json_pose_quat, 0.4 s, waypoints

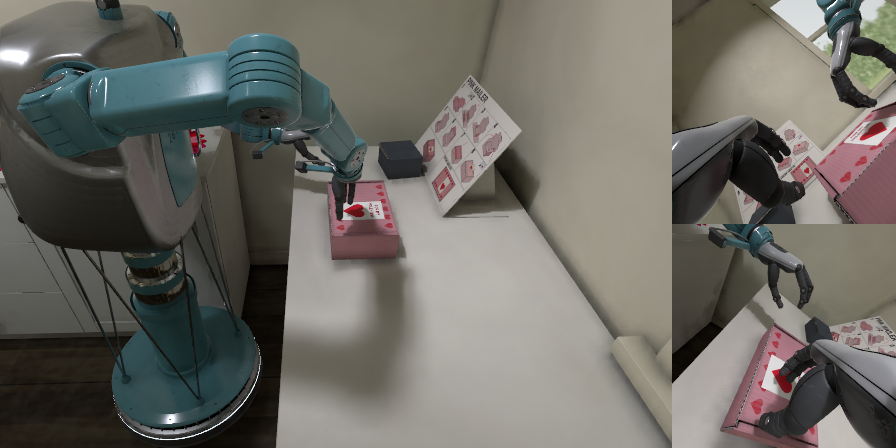R 493 -45 881, -2 -6 -100, 30 95 -6, 58, tips 15 11 124, 21 84 125, 4 84 126. L 473 174 894, 71 -18 -69, -67 17 -73, 41, tips 15 -19 124, 21 -75 125, 4 -75 125. Base. Camera 396 -835 1446, 8 79 -61, 100 -9 2
{"right": {"position": [0.493, -0.045, 0.881], "rotation": [0.004, -0.151, -0.988, 0.032], "gripper": 0.058, "thumb": [0.015, 0.011, 0.124], "index": [0.021, 0.084, 0.125], "middle": [0.004, 0.084, 0.126]}, "left": {"position": [0.473, 0.174, 0.894], "rotation": [0.243, -0.564, 0.724, -0.313], "gripper": 0.041, "thumb": [0.015, -0.019, 0.124], "index": [0.021, -0.075, 0.125], "middle": [0.004, -0.075, 0.125]}, "base": [0.000, 0.000, 0.000]}

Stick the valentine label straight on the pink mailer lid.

{"right": {"position": [0.513, -0.155, 0.909], "rotation": [0.003, -0.182, -0.983, 0.021], "gripper": 0.061, "thumb": [0.015, 0.009, 0.124], "index": [0.021, 0.085, 0.125], "middle": [0.004, 0.085, 0.125]}, "left": {"position": [0.474, 0.226, 0.908], "rotation": [0.221, -0.539, 0.751, -0.310], "gripper": 0.060, "thumb": [0.015, -0.009, 0.124], "index": [0.021, -0.084, 0.125], "middle": [0.004, -0.084, 0.125]}}
